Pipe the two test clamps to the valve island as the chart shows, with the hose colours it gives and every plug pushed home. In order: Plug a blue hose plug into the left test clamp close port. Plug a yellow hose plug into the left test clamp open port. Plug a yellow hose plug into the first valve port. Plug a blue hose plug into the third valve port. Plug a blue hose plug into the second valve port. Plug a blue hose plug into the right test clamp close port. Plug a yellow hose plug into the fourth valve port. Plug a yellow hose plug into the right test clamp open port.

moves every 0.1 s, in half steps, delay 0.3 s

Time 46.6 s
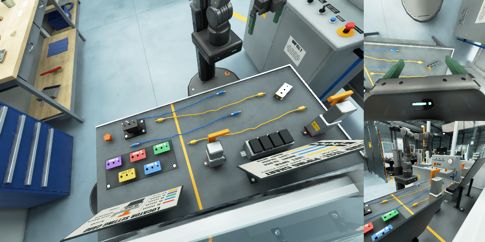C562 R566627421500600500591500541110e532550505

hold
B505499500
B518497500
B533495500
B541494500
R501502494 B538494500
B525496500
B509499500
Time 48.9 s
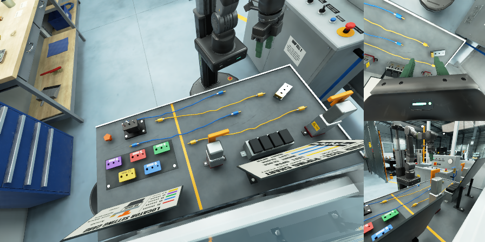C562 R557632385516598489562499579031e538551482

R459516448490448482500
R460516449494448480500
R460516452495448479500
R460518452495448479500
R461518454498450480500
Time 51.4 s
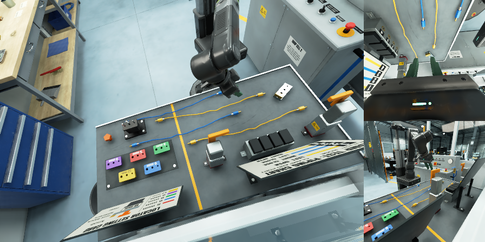C562 R533644355552584515474500596031e527568432

R501544504e499540498
R502550503e501542497
R501544502e499542498
R501538502e500540500
R501536504e500540500
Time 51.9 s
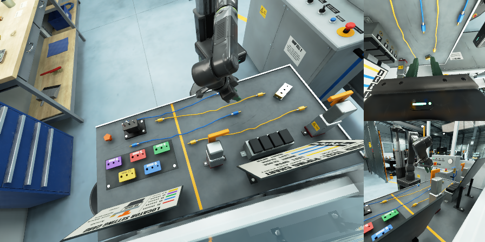C562 R533655355552584515474500596031e527577432

R501538504e500540500
R501536502e500540500
R501536502e500540500
R502538503e500540500
R502538503e500540500
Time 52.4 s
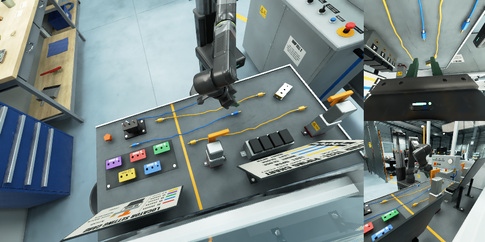C562 R533666355552584515474500596031e527588432

R501536502e500540500
R499536503e500540500
R499538503e500540500
R501534504e499538503
R502524503e501536504
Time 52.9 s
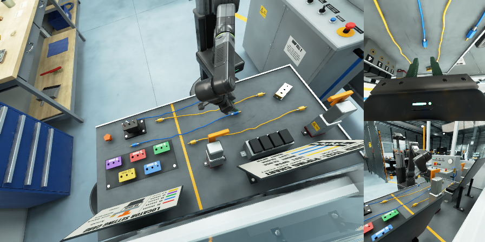C562 R533677355552584515474500596031e527600432

R501510502e499522503
hold
hold
hold
hold
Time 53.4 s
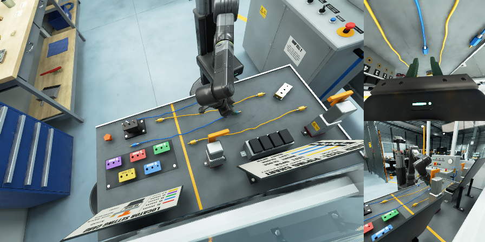C562 R533683355552584514474500596031e527607433

R503502505
R508514509
R516528513
R515538511
R510540508
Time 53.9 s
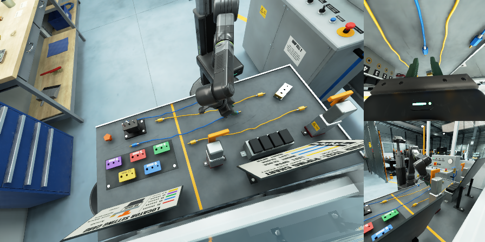C562 R533684355552584515474500596031e527607433

R505534504
R502524503
R501512504
hold
hold
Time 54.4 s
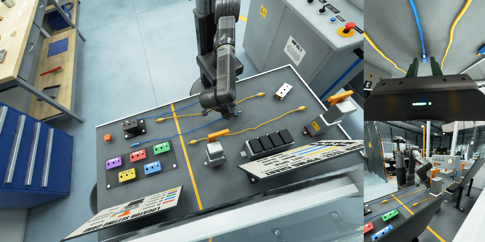C562 R536694357553584515474500596031e528607431

R501500502500500500469
hold
hold
hold
hold
hold
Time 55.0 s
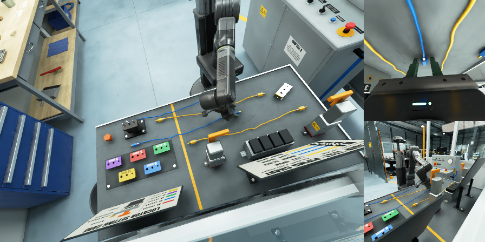C562 R536695357553584515474500596017e528608431

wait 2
R507476503
R514454503498502501500
R529436504498512501500
R546428503499526498500
R564434502499538498500
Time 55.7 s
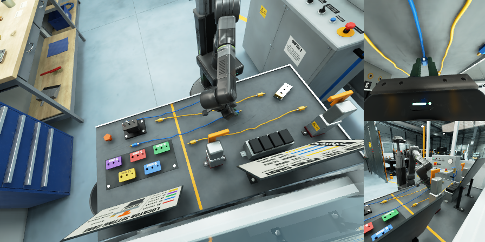C562 R538688357552584513476500597017e529606433

R576450501500548500500
R586468502500554500500
R589482502500556500500
R592492503500554500500
R590498504499554498500
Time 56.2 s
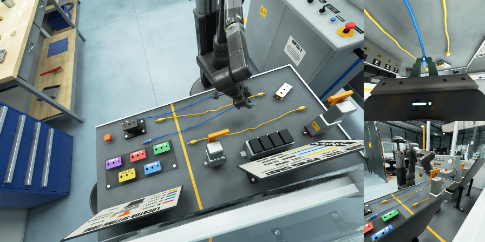C562 R558675356553584490518500598017e536598449

R589500502499554498500
R587500503500554500500
R587500503500556500500
R585502504500556500500
R584504503500554500500
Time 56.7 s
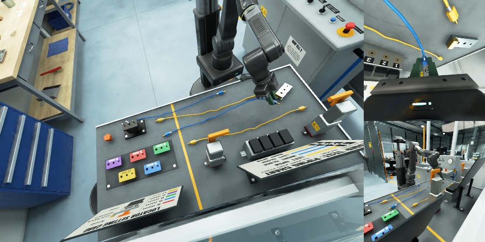C562 R580675357543584468560500580017e543593463

R584506498500554500500
R583518489499552498500
R575530482499546498500
R555542474499530498500
R533546470499514498500
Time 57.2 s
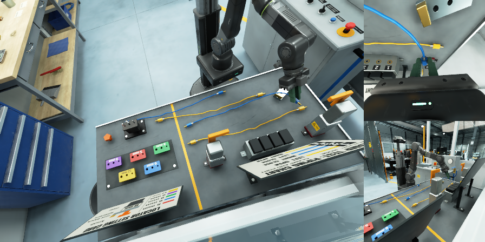C562 R604677356521584451592500540017e555595463

R515538473
R505528479
R500516490
hold
R498498501
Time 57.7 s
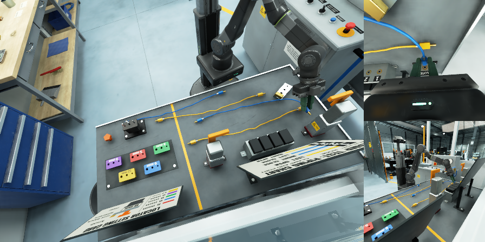C562 R613689349514584448596500526017e565601453

hold
hold
hold
R497498499
hold
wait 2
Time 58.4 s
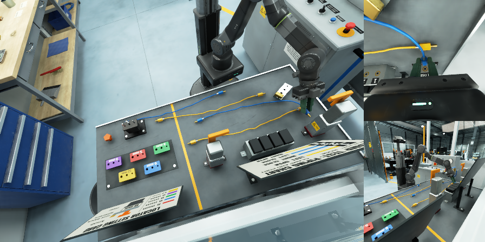C562 R613689348514584448596500526017e565601453

R501498487
R505498475498502501500
R507498471
R506498477
R505498479
R504496478
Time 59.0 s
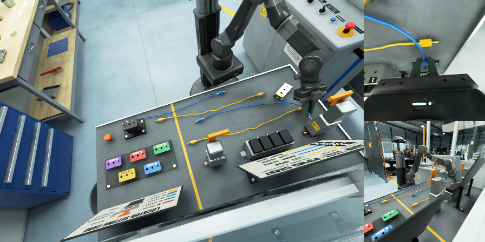C562 R614689343513584447597500525017e567603449

R504498478499500498500
R506500477496500498500
R504500478
R506500474
hold
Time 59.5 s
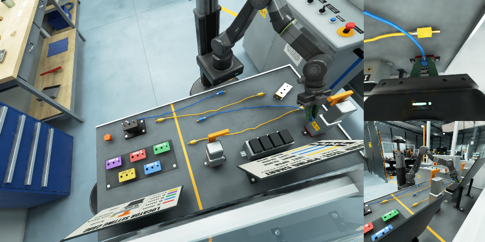C562 R615689338513584447597500525017e569605446

hold
R501500497497498499500
R497500507500498500500
R497498509
hold
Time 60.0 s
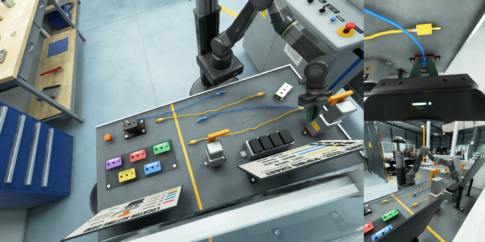C562 R616689337514584448597500526017e569606445

hold
R496498508502500499514
hold
hold
hold
hold
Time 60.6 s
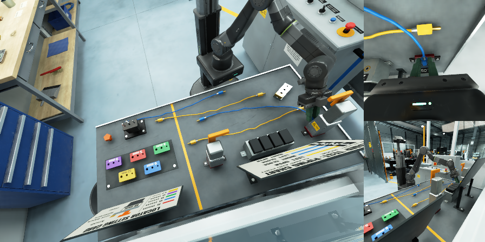C562 R616689337514584448597500526017e569605445

hold
R497492507
R495476521
R492464530500494500500
R493464532500480500500
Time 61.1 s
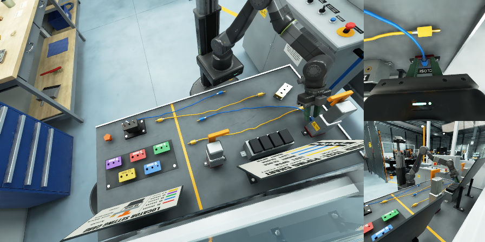C562 R615688339514584448597500526031e568605446

R495472525500466500500
R498482518500456500500
R500488514500450500500
R500490514500448500500
R499488516500448500500
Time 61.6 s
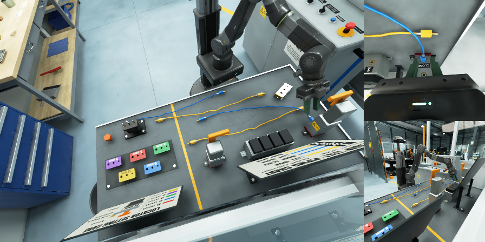C562 R614681346526584453588500548031e562600452

R497490517500448500500
R497492517500448500500
R496494515500448500500
R494496516500448500500
R491498516500448500500
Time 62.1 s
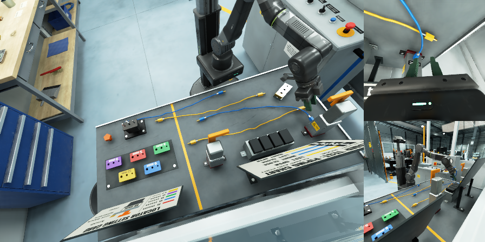C562 R614678349544584468558500581031e558600450

R489502515500448500500
R489506512500448500500
R491506511500448500500
R490508510502450499500
R486512507502458499500
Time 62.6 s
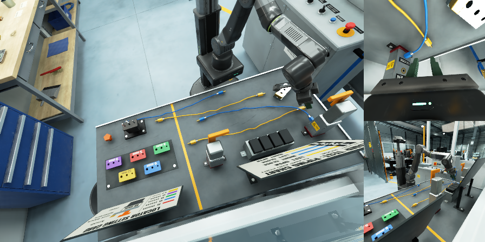C562 R612678353553584493512500599031e556603443

R482518505500472500500
R485516503500486500500
hold
hold
hold
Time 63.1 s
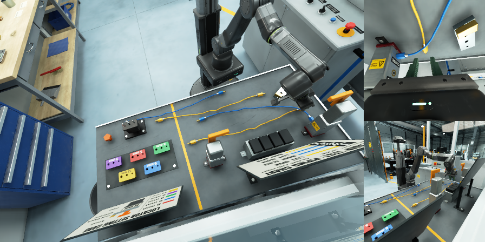C562 R608683355553584514475500597031e557608435

R513506505
R526514509
R531518510
R528518510
R520522508
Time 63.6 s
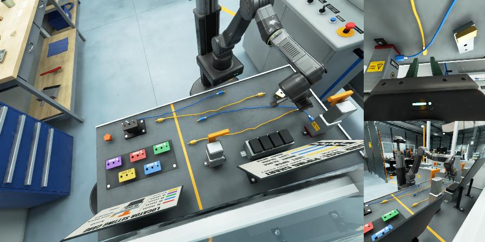C562 R610684355552584514475500597031e558608434

R511528505
R498530501
R490528500
R482518498
R478508496
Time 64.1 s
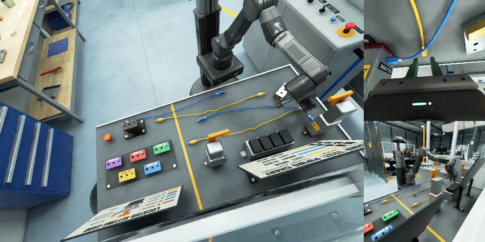C562 R616692356552584514475500597031e561610433

R484504499
R493502500500500500500
R496500501
R496500501500500500469
hold
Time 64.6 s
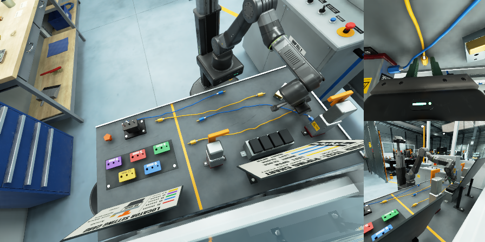C562 R612694356553584514474500597031e560610432

R497500502
hold
hold
hold
hold
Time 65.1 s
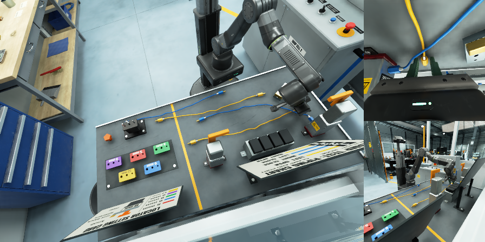C562 R612694356553584514474500597018e560610432

hold
R498476501
R498456501500504500500
R500450500500522500500
R502458499500540500500
R501464497498550501500
R501470497498554501500
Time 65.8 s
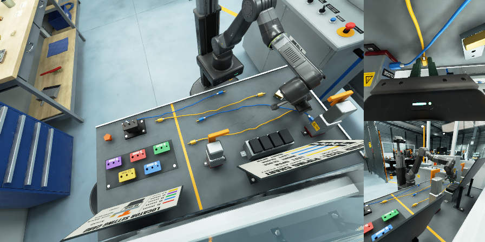C562 R612689355553584512478500598017e558607436

R499472496500556500500
R498474497500556500500
R499474498500556500500
R497472499498556501500
R496474501500554500500
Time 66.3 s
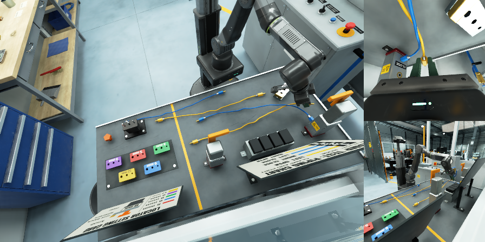C562 R612679354551584483532500595017e556600449

R497474502500554500500
R495474503500556500500
R495476506500556500500
R496478508500556500500
R500484507500554500500
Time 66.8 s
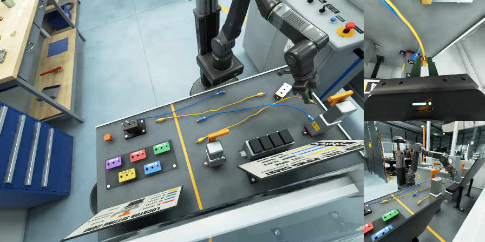C562 R611672354535584459576500565017e555596460

R505502489500542500500
R508522470500530500500
R508528466500516500500
R506524474
R501512487
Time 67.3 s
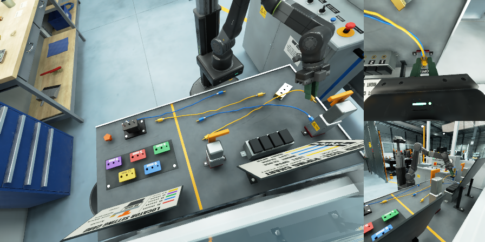C562 R612671353516584449595500530017e560597459

hold
R498498501
hold
hold
hold
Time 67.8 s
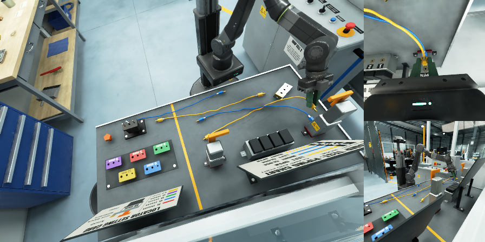C562 R613675348514584448597500526017e563599456

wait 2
R502496489
R506496477
R508500473
R506498477
R504498478
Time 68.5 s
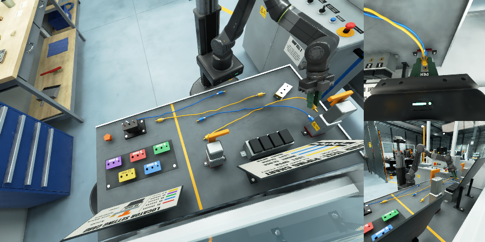C562 R614675345514584448597500526017e564600454

R504498478
R504498478
R506498477496500498500
R506498477
R506498474
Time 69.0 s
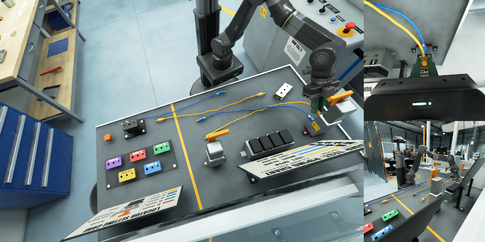C562 R615675339513585449597500526017e567603448

hold
R505498482
hold
hold
R501498494496500498500
R497498507500500500500
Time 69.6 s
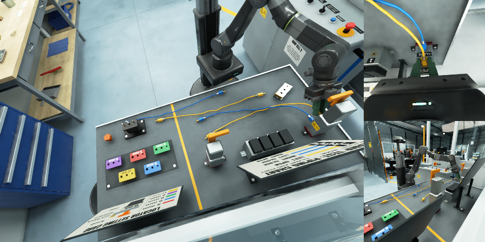C562 R616675337513585450597500526017e568604447

R497498509
hold
hold
R497500507500500500514
hold
hold
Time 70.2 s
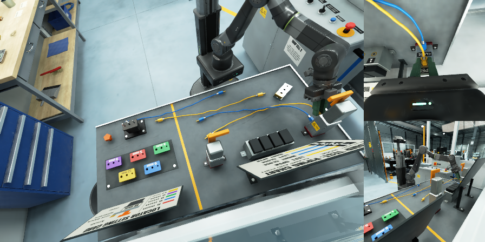C562 R616675337513585449597500526017e567604447

R497498507503500501500
R497498507
hold
R496490508
R493474522
